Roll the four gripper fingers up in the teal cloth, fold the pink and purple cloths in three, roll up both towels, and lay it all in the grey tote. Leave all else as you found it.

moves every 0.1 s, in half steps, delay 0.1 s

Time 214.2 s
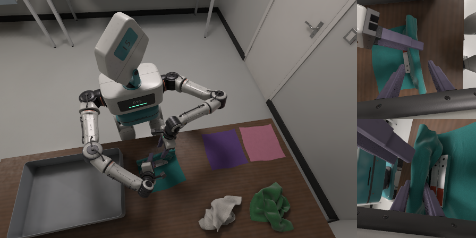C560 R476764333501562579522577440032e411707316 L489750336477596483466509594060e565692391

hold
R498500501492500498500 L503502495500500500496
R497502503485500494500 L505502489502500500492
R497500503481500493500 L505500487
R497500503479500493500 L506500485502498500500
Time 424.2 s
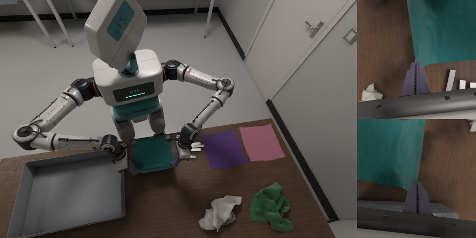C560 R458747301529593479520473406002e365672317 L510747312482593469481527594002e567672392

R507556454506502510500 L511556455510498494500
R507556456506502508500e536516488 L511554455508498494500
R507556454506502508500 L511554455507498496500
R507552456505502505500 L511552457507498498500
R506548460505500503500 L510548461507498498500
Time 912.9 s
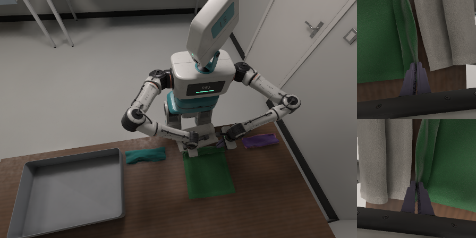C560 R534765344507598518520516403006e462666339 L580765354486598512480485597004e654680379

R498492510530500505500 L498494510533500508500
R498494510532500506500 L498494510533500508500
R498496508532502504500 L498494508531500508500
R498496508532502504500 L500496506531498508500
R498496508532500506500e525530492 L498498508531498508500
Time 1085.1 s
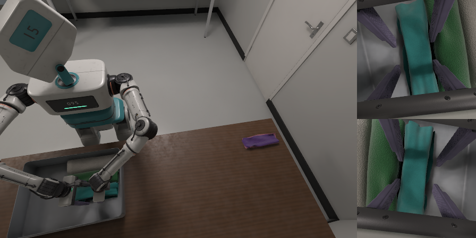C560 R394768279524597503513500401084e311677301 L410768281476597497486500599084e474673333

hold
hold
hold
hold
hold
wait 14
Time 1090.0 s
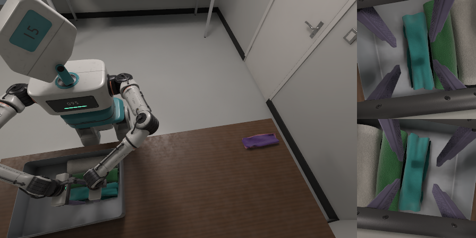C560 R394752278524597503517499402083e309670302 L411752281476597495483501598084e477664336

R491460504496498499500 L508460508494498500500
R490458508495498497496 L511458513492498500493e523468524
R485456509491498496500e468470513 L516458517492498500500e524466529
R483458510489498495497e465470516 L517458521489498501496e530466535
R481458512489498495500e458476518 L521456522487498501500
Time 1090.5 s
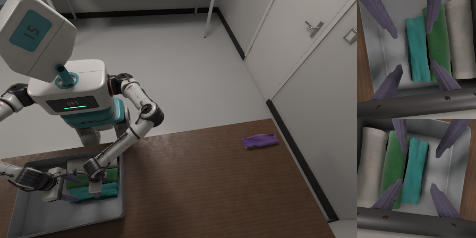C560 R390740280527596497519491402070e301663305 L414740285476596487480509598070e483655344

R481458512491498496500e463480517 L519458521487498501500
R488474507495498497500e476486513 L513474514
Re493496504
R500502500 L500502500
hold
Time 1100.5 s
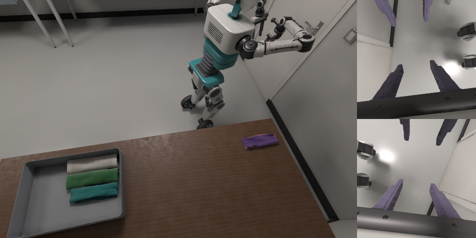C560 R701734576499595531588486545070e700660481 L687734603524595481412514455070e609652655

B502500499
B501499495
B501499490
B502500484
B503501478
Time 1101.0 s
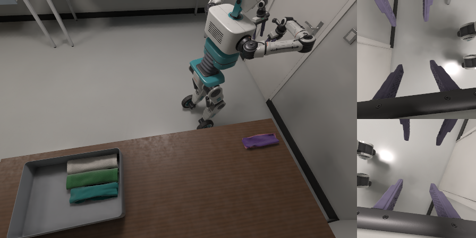C560 R703734573500595531589486543070e700660478 L690734600524595481411514457070e613652655

R500500500 L502500499 B505500472
R500500498 B505500467
B506500462
B506500456
B507499451
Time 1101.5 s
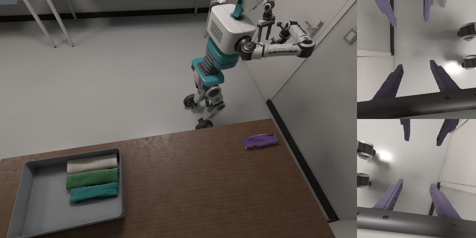C560 R709734558504595530594486530070e694660464 L700734587521595478406514470070e632652651

B507499447
R500500498 B508500442
B509500438
B509499434
L500500498 B510499431
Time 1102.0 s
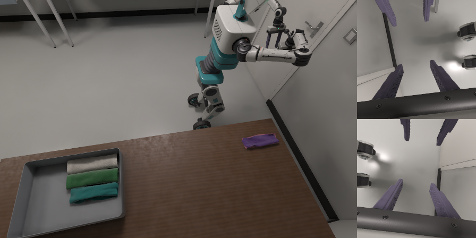C560 R716734532511595529599486508070e679660444 L713734562516595474401514492070e662652639

B510499428
B510500425
B511500422
B511499420
R500500498 B511499418
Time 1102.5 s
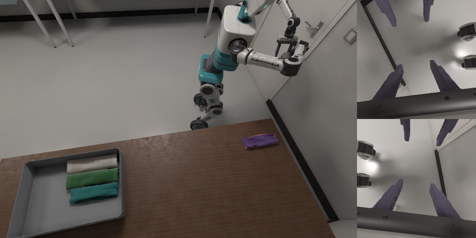C560 R715734497519595524597486479070e654660423 L721734526507595470403514521070e694652616

B512499417
B512499416
B512499416
B512499416
B512499416
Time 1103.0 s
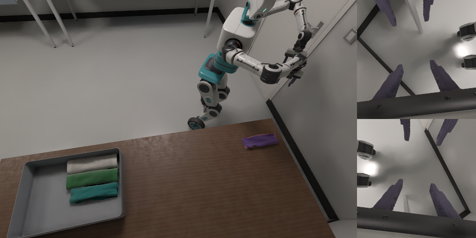C560 R702734460526595517585486449070e621660410 L717734486497595470415514550070e720652579

B511499417
B511499418
B511499420
B511499422
B510499425
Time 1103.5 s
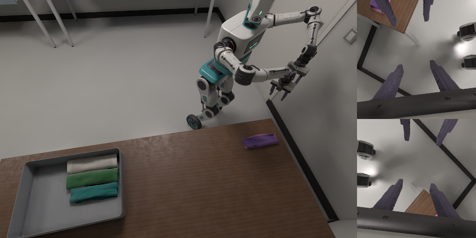C560 R679734431530595508565486426070e587660408 L702734450488595472434514574070e733652538

B510500427
B510500430
B509500434
B509499438
B508499442
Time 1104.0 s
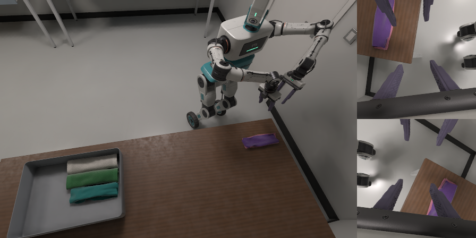C560 R654734412531595500544486411070e558660414 L681734426481595476456514589070e734652502

B508500446
R502500500 B507500451
B506500456
B505500461
B505500467
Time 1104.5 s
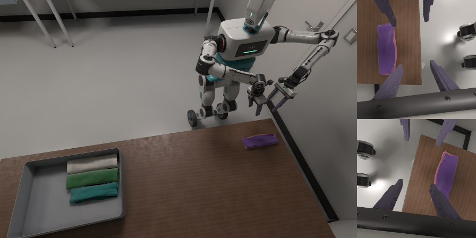C560 R634734404530595495527486405070e540660423 L662734412477595480473514595070e729652478

L502500500 B504500472
B503500478
B502500484
R502500500 L501500502 B501499489
hold
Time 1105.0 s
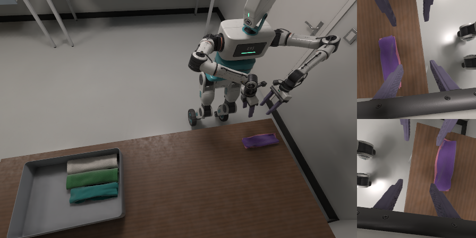C560 R625734401530595492519486403070e533660428 L654734407476595481480514597070e726652468

hold
hold
hold
hold
R509514480500500500496 L513514481500500500496
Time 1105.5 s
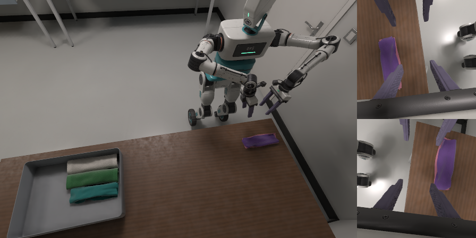C560 R625734401530595492519486403070e533660428 L654734407475595481480514597070e726652468

R519530459500500500492 L526530461500500500492
R523536450 L531536452
R520534452500500500488 L528534453500500500496
R520532453 L528532455
R520534452498498500496 L530534454498498500496e492524483
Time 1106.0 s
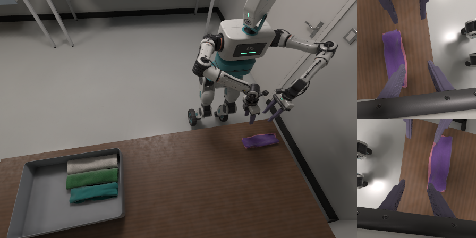C560 R630743389529595493519487403058e542667423 L662743396475595482481513597058e725660463

R521534450 L531534452e488522483
R520534452498500500496 L530534454500500500496
R520534453e539524491 L530534454500500500500
R519530455e539522493 L527532457
R511518472e524516496 L517518473
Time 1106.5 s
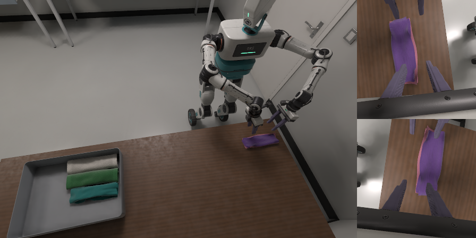C560 R636752376530595493520487403050e553674420 L670752383475595482480513597050e722668458

Re506502500 L506506491
hold
hold
R500500498
hold
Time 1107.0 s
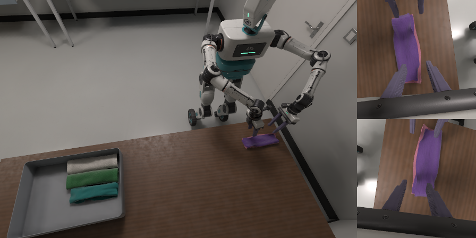C560 R636753375530595492520486403050e554675420 L670753382475595482480514597050e722669458

R506512500508500502500 L500512498508500500500
R518534501523500508500 L501532496522500502500
R525548498530500512500 L501546494531500502500
R525544500527500509500 L501546494528500503500
R518536502521500507500 L498538500522500502500
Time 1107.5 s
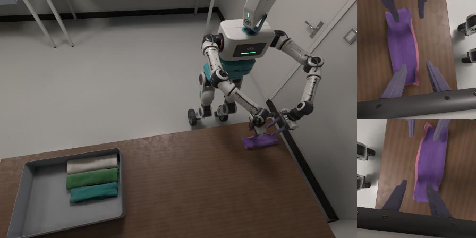C560 R641761375524597511521506402050e573684421 L671762381474597500480494598050e710679451

R512534501513500505500 L498532500516500500500
R508532500507500504500 L500532498510498501500
R501528496 L500528498
R500524498 L500524498
R499520498e532516514 L500520498
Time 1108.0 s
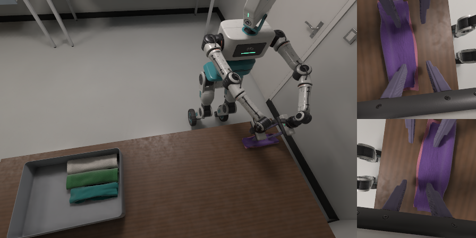C560 R642769375521596518521514403050e590692426 L671770381473596509480486597050e701687447

R500514498e536514519 L500514500
R500508500500502500500e520508509
L500502500
hold
hold
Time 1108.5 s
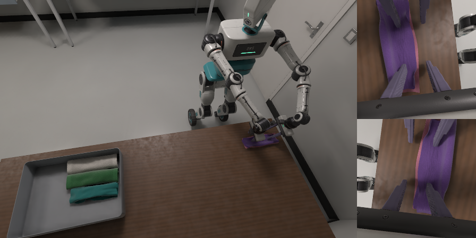C560 R642771375521596518520514403050e594694429 L671771381473596508479486597050e701688447

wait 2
R500502500 L500504500
R500506502e489504493 L500506500
Re478506488 L500506502
R499504504 L499506506
R498504508 L499504510
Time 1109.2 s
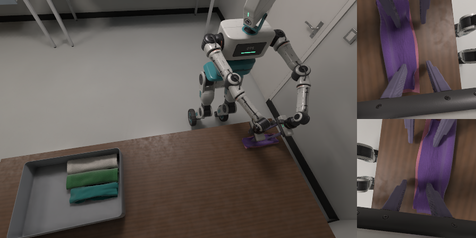C560 R643772376521596518520513403050e589695427 L671772381473596508479487597050e702688448

R497504514e459500481 L498504516
R495504519e455496482 L497506520
R495504521 L497506520
R496504516 L499504514
hold
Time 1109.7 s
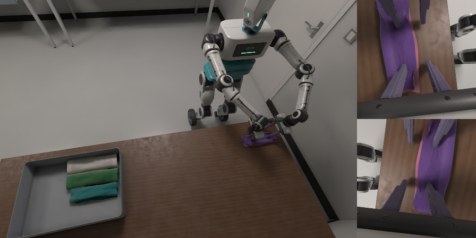C560 R642772379521596517520513403050e578695423 L670772385473596507479487597050e707686449

hold
hold
R496504517 L498504518
R492504533 L494504533
R490502539 L492504539
R491502537 L493504537
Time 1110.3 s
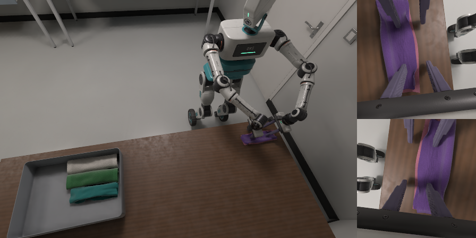C560 R641772383521596517520513403050e570695421 L669772389473596507479487597050e713684452

R493504535 L495504536
R493502535 L495504536
R491502535 L495504536e520486509
R492502533 L493504535
R494502532 L494504533
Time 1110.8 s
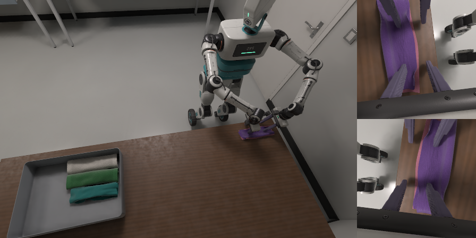C560 R639772393521596517520513403050e561694421 L667772398474596507479487597050e719680455

R495502530 L494504533
R495502530 L494504532
R493502529 L494504532
R493502527 L495504530
R493504527500500500500 L497504530500502500500
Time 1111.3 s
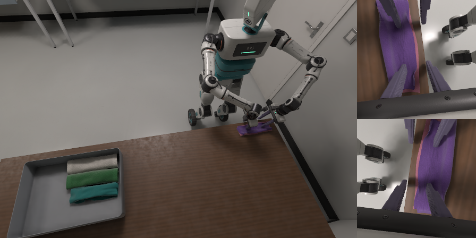C560 R637772401521596517520513403050e555694421 L665772406473596507479487597050e724679458

R496504526498500500500e484492500 L497504528498502500500e510486511
R494504525496500501503 L495504528496500499503
R494504523496498501500 L496504526496500499500
R497504522496498499500 L496504524496500499504
R497504522494500499500 L497506522494500499500
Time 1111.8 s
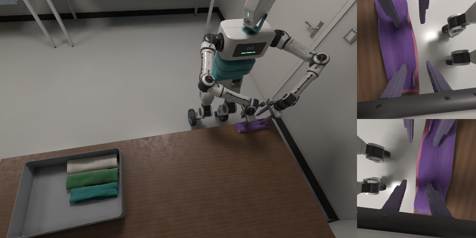C560 R636772407522597513520509403053e550693421 L664772413474597503480491598054e727675462

R495504519494500499500 L495504519494500499500
R497502512 L497504514
R499502504500500500500
L501502502
hold
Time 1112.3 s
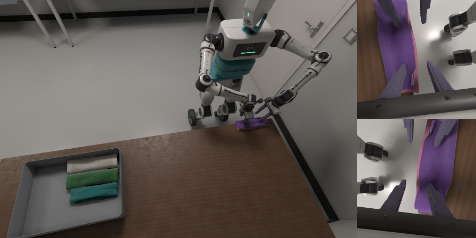C560 R635772411523597510520505402053e548692421 L663772416475597500480495598054e729674463

hold
hold
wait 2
R499502506500500500500 L499502506500500500500
R499502512498500500503 L497502512498500500500
R499502514496500499500 L497504512496500499500
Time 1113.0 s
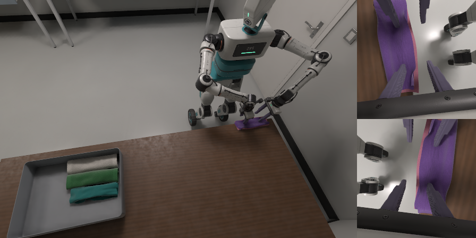C560 R635773411523597509520504402053e547692421 L663772417475597499480496598054e729673464

R498502510494500499504 L498504510494500499503
R499504506490500498500 L500504508490498498500
R499504506486500497506 L500506506486498499505
R499506504481500493500 L499508504482500499500
R500508500477500492500 L500508502476502498506e518510517
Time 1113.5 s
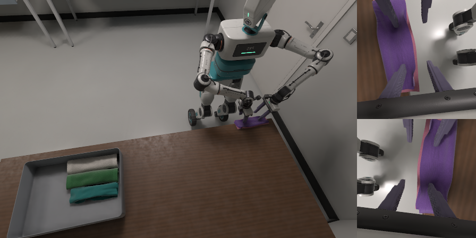C560 R634773414525597499520494402059e544692422 L663773419477597489479506598059e732671466

R500508500474500489500 L500508498472502497500
R500508498472498489500e482504506 L500508498469500498500
R500508498471498491500 L500508498469500498500
R501508496471500491504 L501508496469502498503
R500508498473500491500 L499508496472502497500
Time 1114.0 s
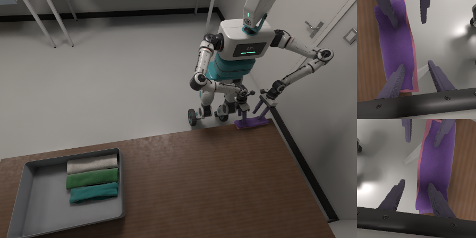C560 R634775413534591475520467408059e539695424 L663775420479591464481533593063e737678471

R501506496473498491500 L499506496472502497500
R501508496473498491500 L501506494472502497500
R501508496473498491504 L501506494471502499500
R501506496473498491500 L501508496471502499500
R501506496473498491500 L501508496472502497503
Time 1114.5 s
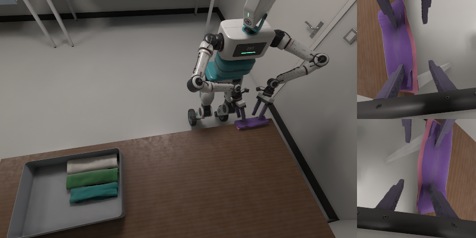C560 R635777413542578454517443419065e536704427 L663777419480578441483556581063e741691477

R501506496473498491500 L501506494472502497500
R501506494473498491500 L501506494472502497500
R501506494473498491500 L501506494472502495500e497540512
R501506494473498493500 L500506494472502495500
R501504494473498493500e503528511 L500504494474502498500
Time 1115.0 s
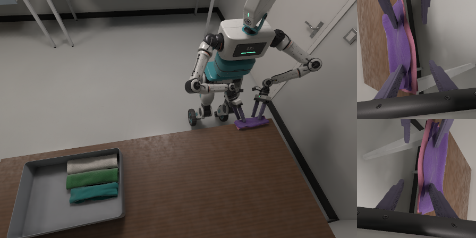C560 R635779412549561437513424436065e535714431 L663779417481561423487576564066e741703481

R501504494475498494500 L501504494474502498500
R502504492475498494500 L501504494472502495500
R502504492473498493500 L500504494472502495500
R501504494473498493500 L502504492472502495500
R501502494475498494500 L502502492474502496500e485528500
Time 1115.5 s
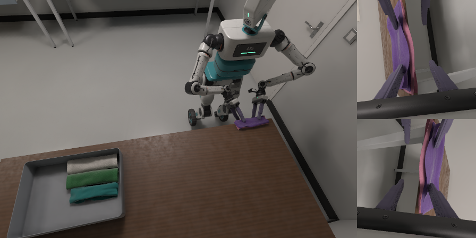C560 R635780410553540425509410458065e536722435 L663780416481540410491590542066e739713484

R501500496484498496500 L501502496484502498500
hold
L500500500
hold
hold
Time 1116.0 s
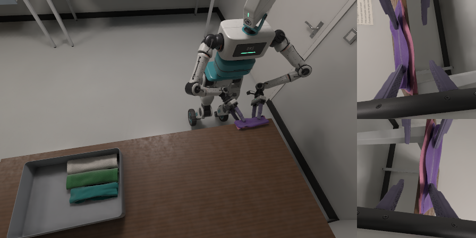C560 R635780409555532423507406466065e537724436 L664780415481532407493594533066e737715484

R500494498500500500489 L500494498500500500488
R501488496500500500477 L501488496500500500476
R501486494 L501486494
R501486494500500500465 L501486494500500500464
R501488496 L501486496
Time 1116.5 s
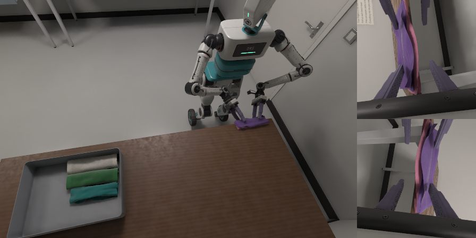C560 R636777408555532423507406466043e536723436 L664777414481532407493594534047e738714484

R500488498500500500479 L500488498500500500475
R500490498 L500490498
R501492496500500500492 L500492498500500500492
R501490496 L500490498
R499494498500500500493 L500492498500500500494
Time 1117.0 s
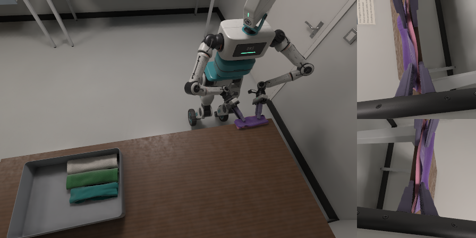C560 R636774407555532422507406467015e535721435 L664774413481531407493594533015e739712484

R500494498 L501492496
R500496500e503494495
hold
hold
R500500500
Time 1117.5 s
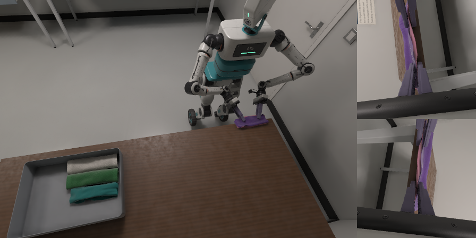C560 R636773407555531422507406467007e536720434 L664773413481531407493594533007e740712485

R500500500500500500493 L500500500500500500492
hold
hold
hold
L500504502
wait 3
R499496498506500501500 L500496500506500501500
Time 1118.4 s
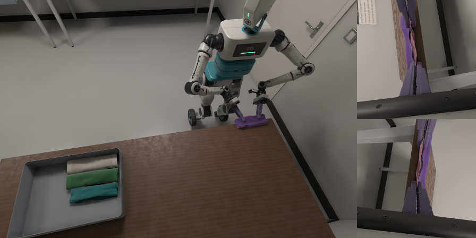C560 R636773407555531422507406468003e536720434 L664773413481531407493594532004e740712484

R499488496508500502500 L501488496510500501500
R500480492510500502500 L504482493510500501500
R502478490512502503500 L502478490510498502500e508472494
R502478490514500503500 L502478490514498503500e508466492
R501478488516500504500 L503478488516500504500e512460495
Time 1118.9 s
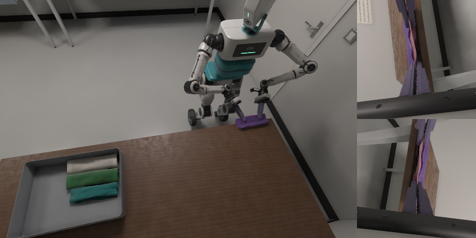C560 R636769405554539425509409459003e534714432 L664769411481538410491591541004e742705484

R501476486519500505500 L503478486518500502500
R504476484521500505500 L504478484522500503500
R504476483524500504500 L504476483526500504500
R502474482526500504500 L504474483526500504500
R502474484525500506500 L504474484526500504500
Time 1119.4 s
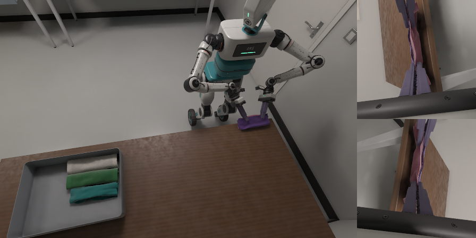C560 R637762401552554434512419442003e532702428 L665762407479555419488581558004e744691482

R503474486525500506500 L504476484525500506500
R503474486523500506500e505440487 L504476484523500506500
R501474486524500504500 L503476488524498504500
R501476486524500504500 L503474488524498504500e487434486
R501474488523500506500 L503472488524500504500e483432487
